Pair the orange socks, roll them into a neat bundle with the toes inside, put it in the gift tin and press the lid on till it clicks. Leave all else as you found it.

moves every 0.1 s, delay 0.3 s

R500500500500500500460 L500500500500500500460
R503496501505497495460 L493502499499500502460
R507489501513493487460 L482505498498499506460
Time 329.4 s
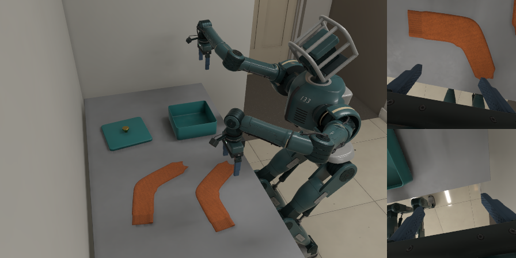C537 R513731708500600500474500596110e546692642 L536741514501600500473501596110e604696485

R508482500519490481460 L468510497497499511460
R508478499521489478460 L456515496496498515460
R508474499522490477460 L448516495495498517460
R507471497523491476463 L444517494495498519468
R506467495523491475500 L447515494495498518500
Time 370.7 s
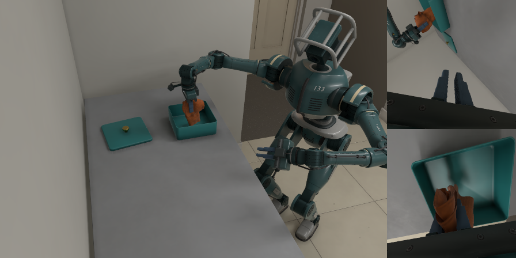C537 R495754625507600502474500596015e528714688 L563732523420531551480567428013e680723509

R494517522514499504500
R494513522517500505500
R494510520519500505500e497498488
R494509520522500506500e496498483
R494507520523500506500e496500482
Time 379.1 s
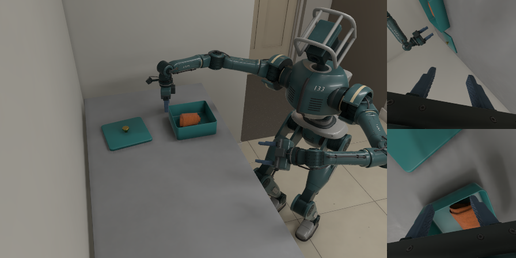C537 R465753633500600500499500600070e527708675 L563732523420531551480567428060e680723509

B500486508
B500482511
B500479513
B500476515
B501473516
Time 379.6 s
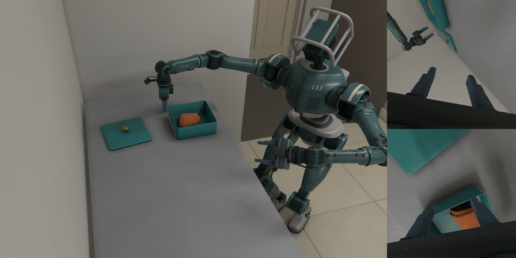C537 R463753633500600500497500600070e524708676 L562732525419530550481567428060e679723512

B501470518
B500468520
B500466521
B501464522
B501462523
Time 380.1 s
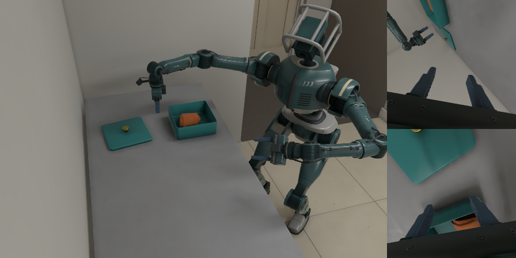C537 R453753631500600500491500600070e512708678 L558732530416531544486567427060e677723523

B501461524
B500461524
B500461524
B501461524
B501462523
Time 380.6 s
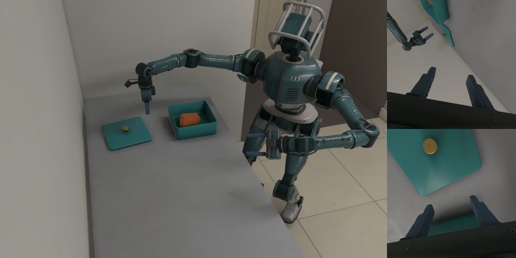C537 R441753629500600500483500599070e495708680 L554732535413531538491567426060e672723539

B501462523
B500464522
B500466521
B500468520
B501470518
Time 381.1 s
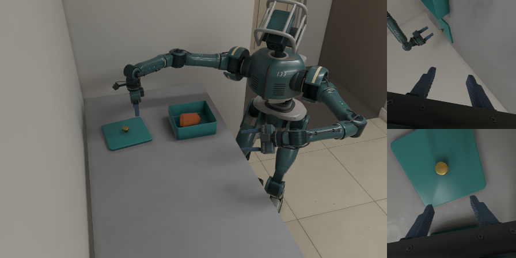C537 R426753624500600500474500596070e477708680 L548732542409531529499567426060e666723556

B501473516
B500477514
B500481512
B500484510
B500487508
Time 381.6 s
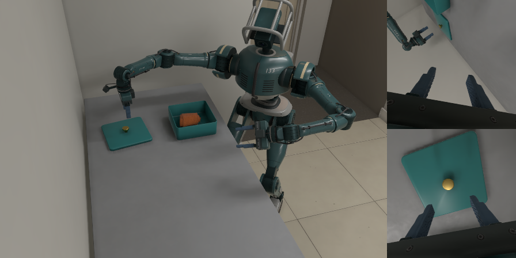C537 R416753620500600500467500594070e462708679 L543732546408531523504567426060e659723568

B500491506
B500495503
hold
hold
hold
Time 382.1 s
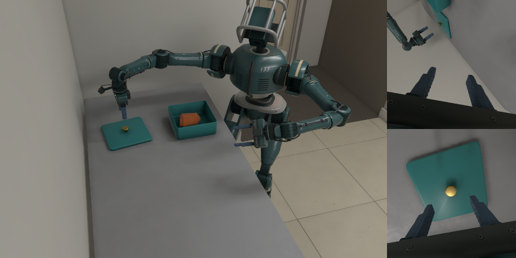C537 R412753618500600500464500593070e455708679 L541732548407531520506567426060e656723575

R501510500500500500478
R501520500
R501527501
R502527500
R502528500
R501527500
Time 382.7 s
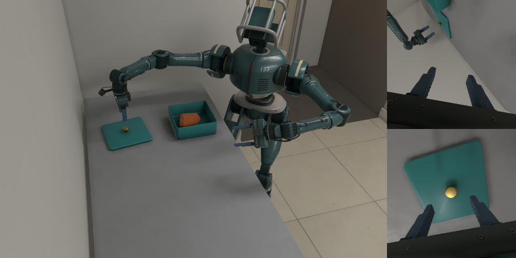C537 R412756618500600500464500593070e455709679 L541732548407531520506567426060e656723575

R501524500
R501520500
R500518500
R500515500
R500509500
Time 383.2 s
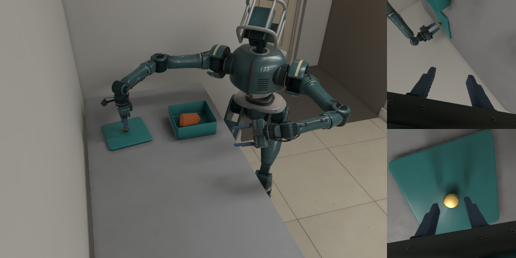C537 R413771618500600500464500593048e453715681 L541732548407531520506567426060e656723575

R500503500
hold
hold
R500500500500500500460
R500501500500500500460
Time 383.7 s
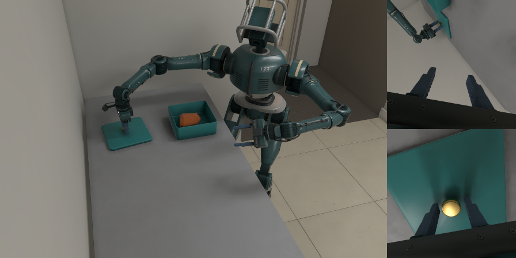C537 R413777618500600500464500593048e453717681 L541732548407531520506567426060e656723575

R500501500500500500460
R500500500500500500461
hold
hold
R500500500
hold
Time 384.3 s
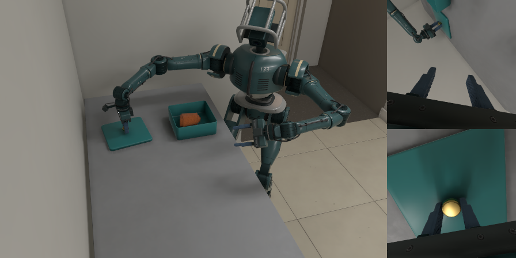C537 R413778618500600500464500593033e453718681 L541732548407531520506567426060e656723575

hold
R500501500
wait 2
R501489501
R503475501
R509461502
R516455503
R525454505
R533458507
R545469509500502500500e499488525
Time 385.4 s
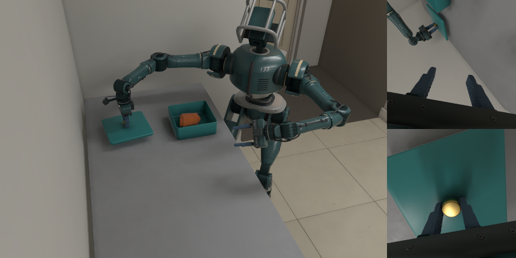C537 R415769618500600500464500593033e453714683 L541732548407531520506567426060e656723575

R554480511500503499500
R560491513501504499500
R562498513501504499500
R564501513500503499500
R564500513500503499500
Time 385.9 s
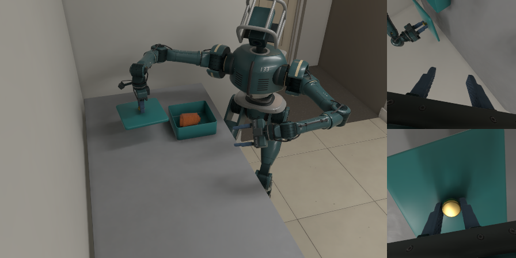C537 R438749623499600499467500594033e452708695 L541732548407531520506567426060e656723575

R563500513500504499500
R563501512501504499500
R560502511501503499500e500493495
R555502510500503499500e501491491
R543504509
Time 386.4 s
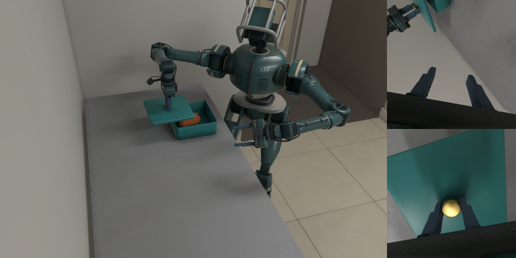C537 R467749630499600500473500596033e452709702 L541732548407531520506567426060e656723575

R532508507500501499500
R523512504
R517513503
R510509502
hold
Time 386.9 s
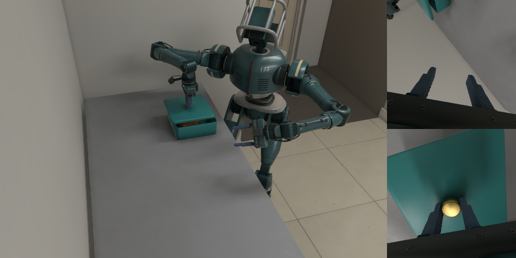C537 R494752636499600500477500597033e453706698 L541732548407531520506567426060e656723575

hold
hold
R500500498501500500500
R499500496
R499500495502500499500
R499500495503501498500
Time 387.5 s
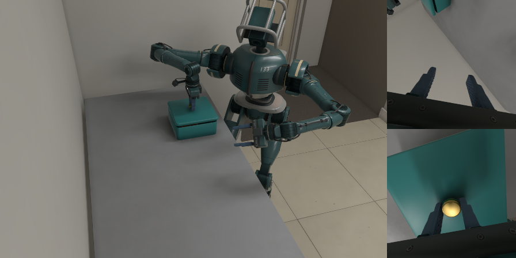C537 R497755636500600500477500597033e452707696 L541732548407531520506567426060e656723575

R499501496
R499503497502500499500
R499505498
R500505499
R501503501500500500500
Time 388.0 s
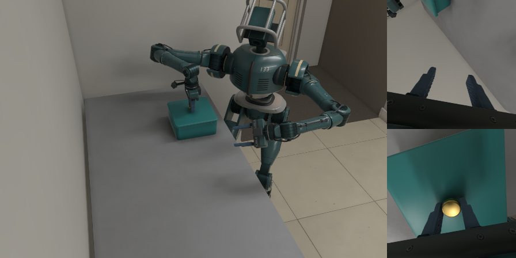C537 R497755634502600504478497598033e453706693 L541732548407531520506567426060e656723575

R501501504
R501500506
R501500506
R501500505
R501500505
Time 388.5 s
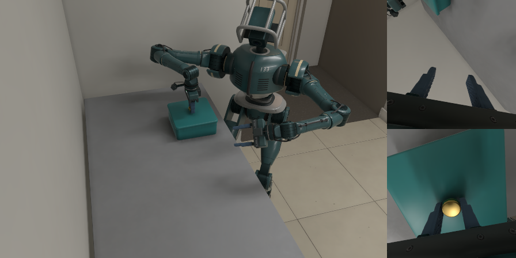C537 R497757634502600505478496597033e453707693 L541732548407531520506567426060e656723575

R502500506
R502502505499500501500
R501504503497500502500
R500505502497500502500
R500505501497500501500
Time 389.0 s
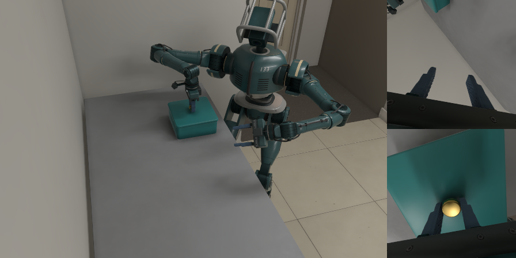C537 R498758637502600505478496597033e452708695 L541732548407531520506567426060e656723575

R500505500
R500506500
R500507500
R500510500
R500512500
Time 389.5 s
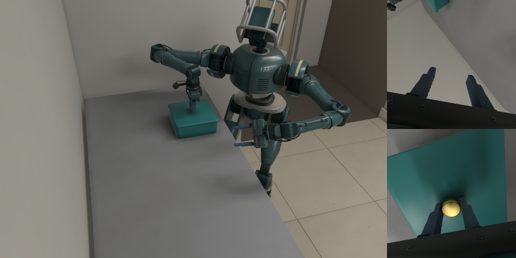C537 R498760638500600500478500598033e452709697 L541732548407531520506567426060e656723575

R500500500
hold
hold
hold
hold
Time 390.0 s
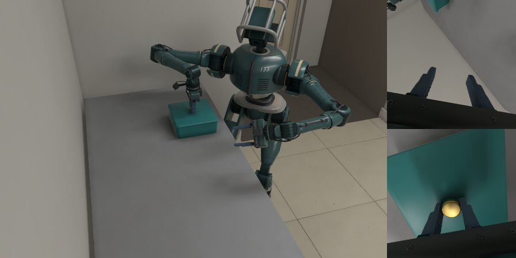C537 R498760638500600500478500598033e452709697 L541732548407531520506567426060e656723575

hold
R500496500
R500494500
R500494500
hold
R500499500
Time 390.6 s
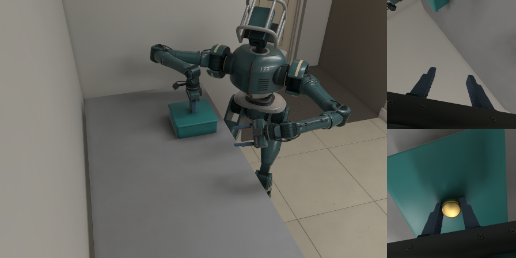C537 R498760638500600500478500598033e452709697 L541732548407531520506567426060e656723575

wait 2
R500501500
R500503500
R500503500
hold
R500498500
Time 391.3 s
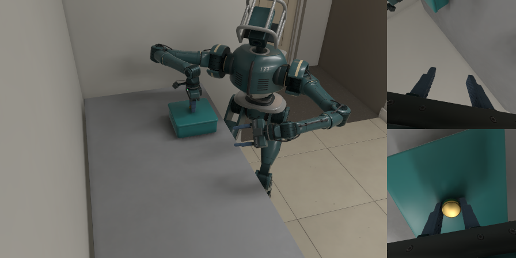C537 R498759638500600500478500598033e452709697 L541732548407531520506567426060e656723575

hold
hold
hold
hold
R501499500500500500527
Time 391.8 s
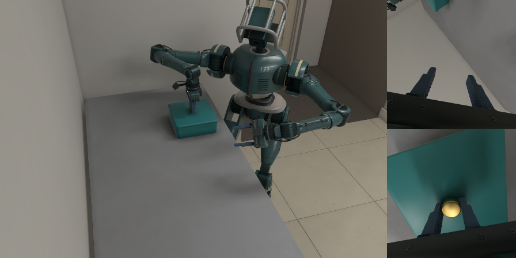C537 R498760638500600500478500598033e452709697 L541732548407531520506567426060e656723575

hold
R500498500
R500496501
R500488501
R500479501
R498472502499500499500
